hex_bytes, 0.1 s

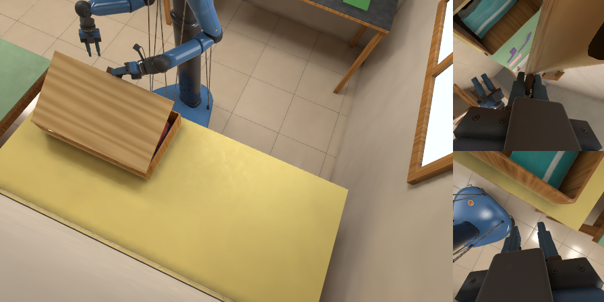R -581 1237 1046, -4 95 -32, -95 -13 -27, 32. L -408 1105 833, -95 30 -4, -23 -82 -52, 15. Base. Camera 1403, 8 92 39, 100 -9 0

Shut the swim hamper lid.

800800800800800800A8081075A8027CB804836D7A800800800
